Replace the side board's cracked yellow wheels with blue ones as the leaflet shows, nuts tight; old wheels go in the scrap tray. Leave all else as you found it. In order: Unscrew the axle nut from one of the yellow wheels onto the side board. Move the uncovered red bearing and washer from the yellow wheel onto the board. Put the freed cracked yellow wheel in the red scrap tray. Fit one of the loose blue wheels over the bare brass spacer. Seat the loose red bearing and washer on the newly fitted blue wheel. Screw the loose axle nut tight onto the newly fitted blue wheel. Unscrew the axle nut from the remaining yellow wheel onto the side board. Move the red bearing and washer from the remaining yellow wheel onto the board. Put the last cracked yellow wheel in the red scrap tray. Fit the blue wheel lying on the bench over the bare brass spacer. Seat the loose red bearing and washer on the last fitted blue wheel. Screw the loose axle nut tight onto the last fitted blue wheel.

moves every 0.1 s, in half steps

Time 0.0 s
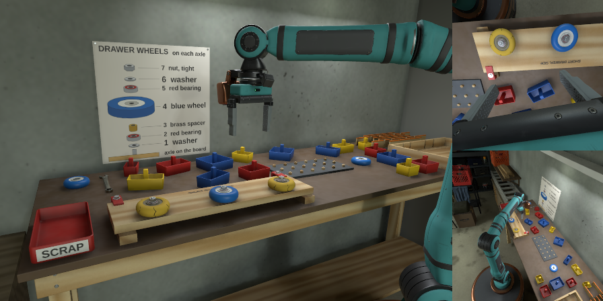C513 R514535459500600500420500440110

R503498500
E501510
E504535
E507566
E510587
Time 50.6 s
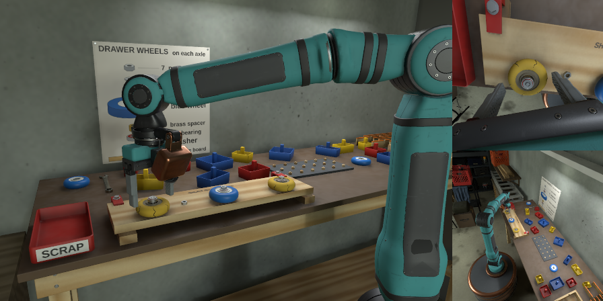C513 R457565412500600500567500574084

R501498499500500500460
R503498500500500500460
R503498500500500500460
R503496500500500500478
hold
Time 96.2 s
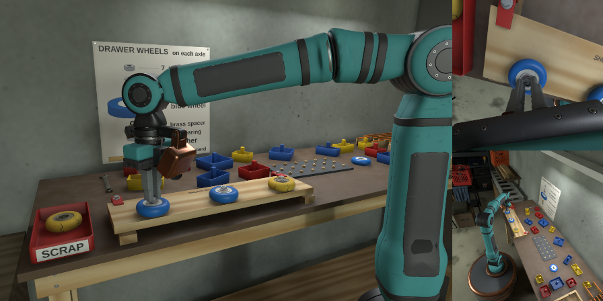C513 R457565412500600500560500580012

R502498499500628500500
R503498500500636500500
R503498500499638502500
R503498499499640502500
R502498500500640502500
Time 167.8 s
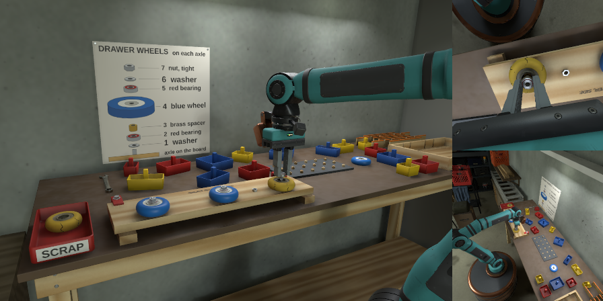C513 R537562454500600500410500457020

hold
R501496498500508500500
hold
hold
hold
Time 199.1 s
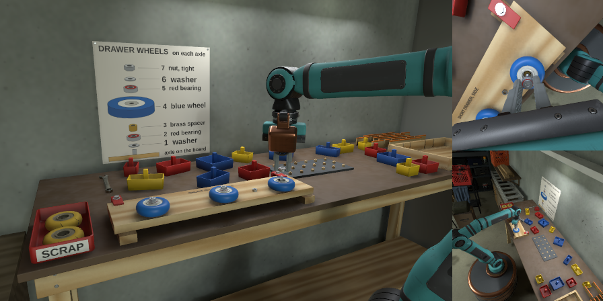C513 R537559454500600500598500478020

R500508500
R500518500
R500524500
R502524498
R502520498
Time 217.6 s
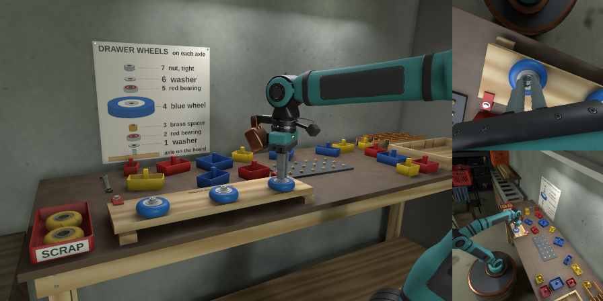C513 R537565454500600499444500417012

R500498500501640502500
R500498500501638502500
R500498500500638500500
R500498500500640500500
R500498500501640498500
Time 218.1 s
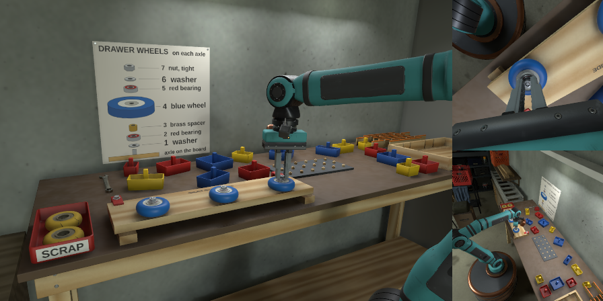C513 R537565454500600499400500505012

R500498500502640498500
R500498500502640500500
R500498500502640499500
R500498500500640500500
R500498500500634500500
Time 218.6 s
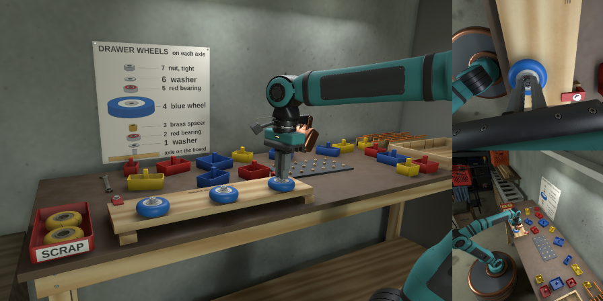C513 R537565454500600500453500588012

R500498500500610500500
R502498501500578500510
R502498500500544500507
hold
hold
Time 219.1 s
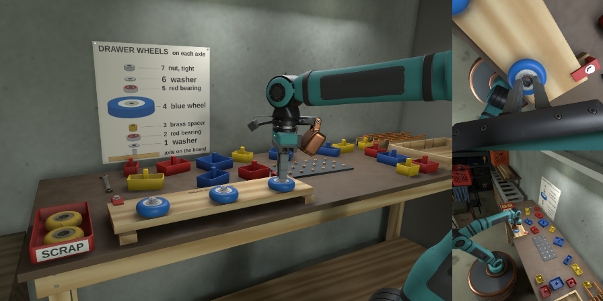C513 R537565454500600500497500600019

R500498498500498500500
R500498498500484500500
R500498498500462500500
R500500498500426500500
R500500498500394500500
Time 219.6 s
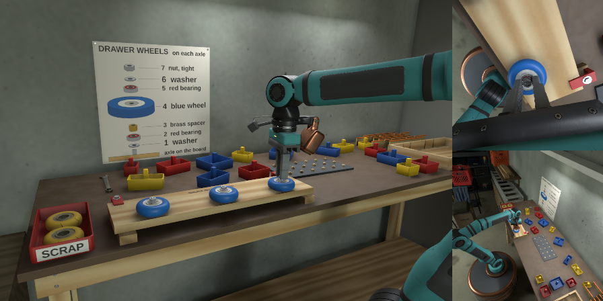C513 R537565454500600500470500596019

R500498498500372500500
R503498499500364500500
R501498498500360500500
R501498499500360500500
R500498500500360500500
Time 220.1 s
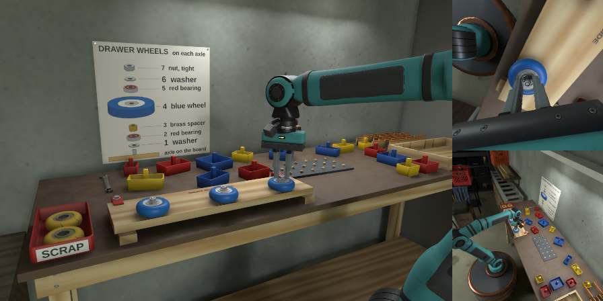C513 R537565454500600500403501526019

R500498500501362502500
R502498500500360502500
R502498498500360502500
R502498499500360500500
R501500498500362500500
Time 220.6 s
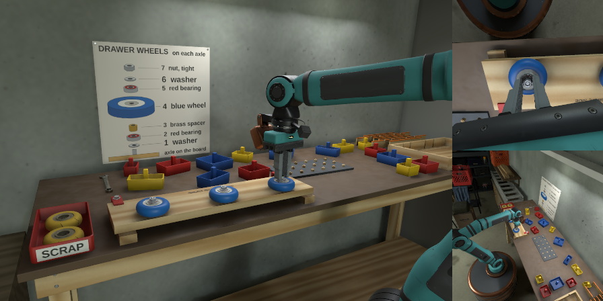C513 R537565454500600500428500431019

R500500500500362500500
R500498500500360500500
R502498499500360500500
R501498498500360500500
R502498498500360500500
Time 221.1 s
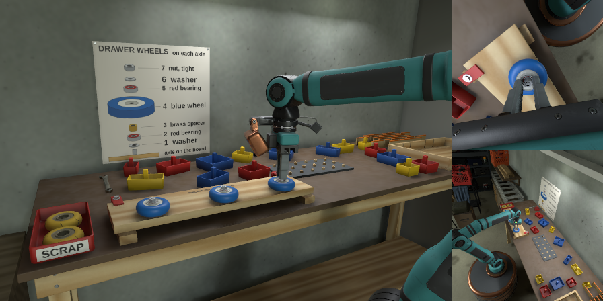C513 R537565454500600500522500402019

R500498498500360500500
R500498500500360500500
R500498500500362500500
R500498500500362500500
R502498499499362498500
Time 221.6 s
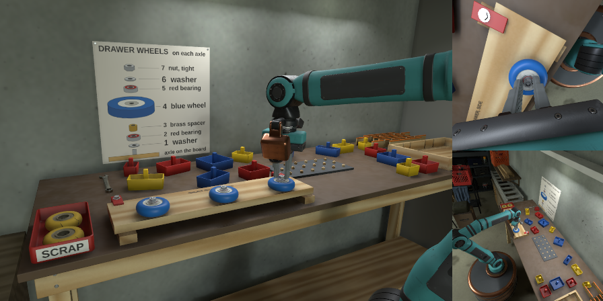C513 R537565454500600500595500468019

R501500497499360498500
R502500498500364500500
R500498498500390500500
R500498500500422500500
R500498500500456500500
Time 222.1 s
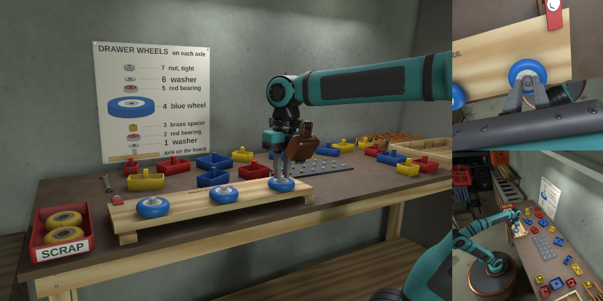C513 R537565454500600500588500548019

hold
hold
R501498498500500500481
hold
hold
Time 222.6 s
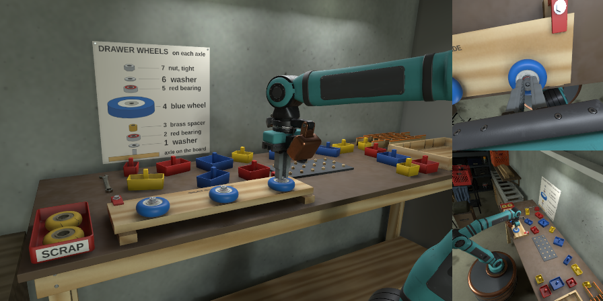C513 R537565454500600500585500552012

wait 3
R501498498500516500500
R501500498500536500500
R501500498500574500500
R501500498500606500500
R501500498500628500500
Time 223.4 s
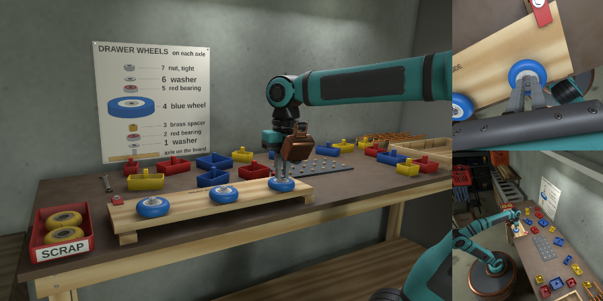C513 R537565454500600500598500519012

R500500498500636500500
R500500498500640500500
R500500498500640500500
R499500498500640500500
R499498498500640500500
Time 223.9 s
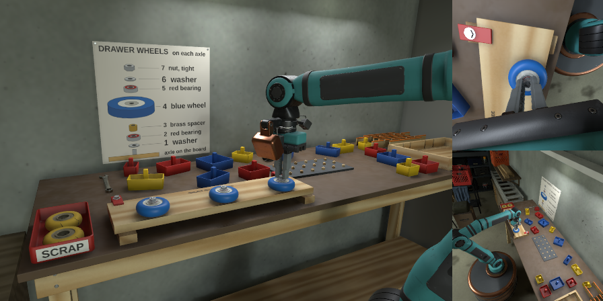C513 R537565454501600500568500426012

R499498499501640501500
R498498499502640501500
R498498499502638501500
R498498500502638502500
R498498500500640502500
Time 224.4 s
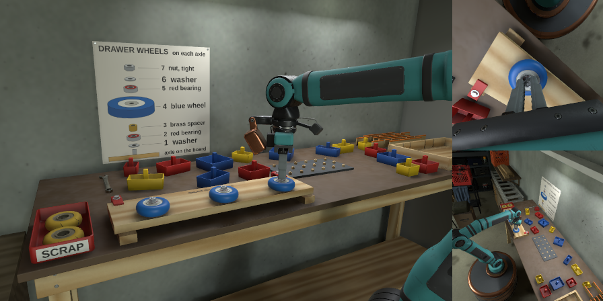C513 R537565454501600500472500404012

R500498500501640502500
R500498500500640500500
R500498500503640500500
R500498500501640498500
R500498500502640501500
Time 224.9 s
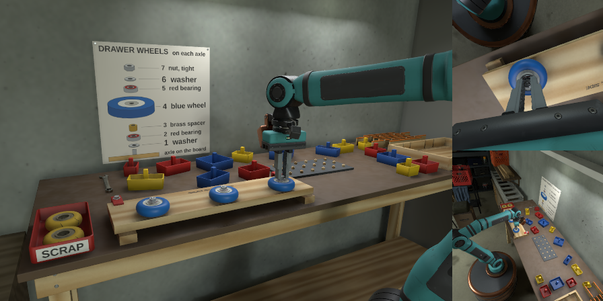C513 R537565454500600500403500475012

R500498500500640500500
R500498500500638500500
R500498500500638500500
R500498500500638500500
R500498500500640500500
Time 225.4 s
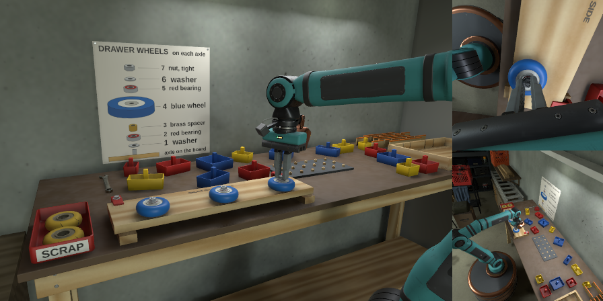C513 R537565454499600500428500570012

R500498500500636500500
R502498501500610500500
R502498501500580500510
R502498500500544500507
hold
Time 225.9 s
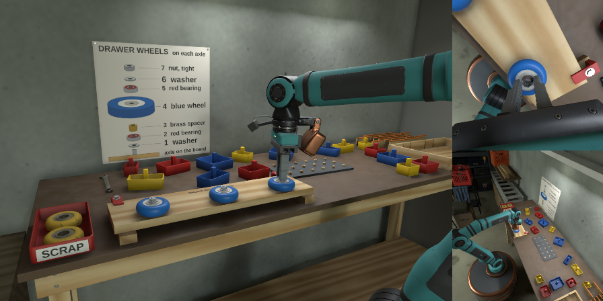C513 R537565454500600500495500600022

hold
R500498498500498500500
R500498498500484500500
R500498498500464500500
R500500498500426500500
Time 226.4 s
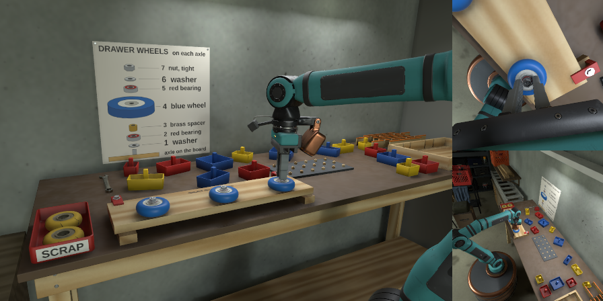C513 R537565454500600500489500599019

R500500498500394500500
R500500498500370500500
R503498499500364500500
R503498499500360500500
R501498499500360500500
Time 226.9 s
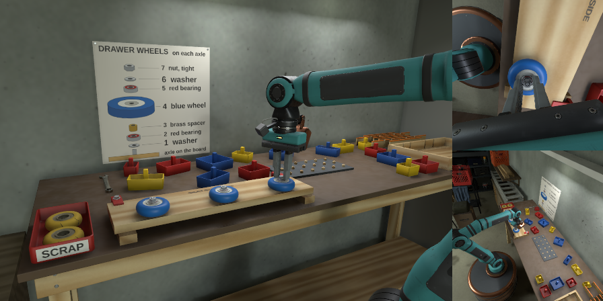C513 R537565454500600499416500555019

R500498500500360500500
R500498500501360502500
R500498500502362502500
R502498498502362502500
R500498498500360500500
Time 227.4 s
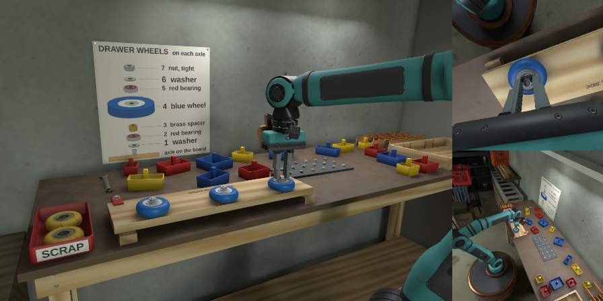C513 R537565454500600500410500456019

R501498498500360500500
R501498498500360500500
R502498499500360500500
R502498499500360500500
R500500500500362500500
